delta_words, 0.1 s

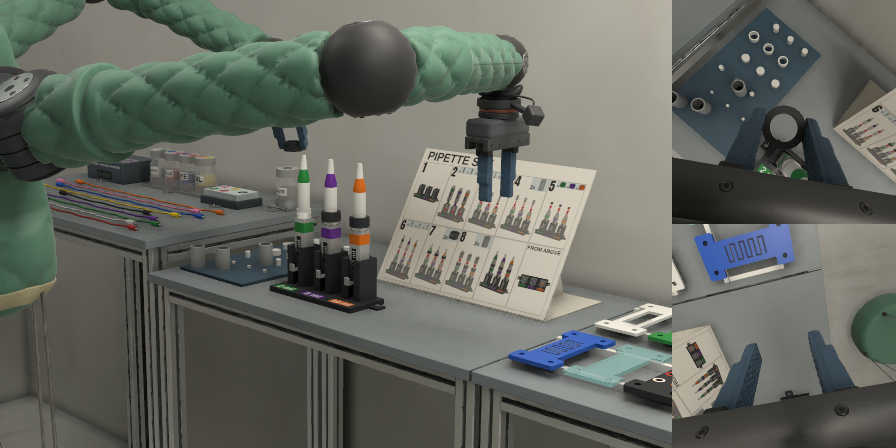R 260 318 1777, 0 100 0, -71 0 -70, 46. L -88 299 2246, 16 82 55, 96 0 -28, 36. Camera 591, 0 20 98, 100 0 0

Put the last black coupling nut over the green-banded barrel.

R right 0 L right 16 up 20 near 42 cw 5 close 36
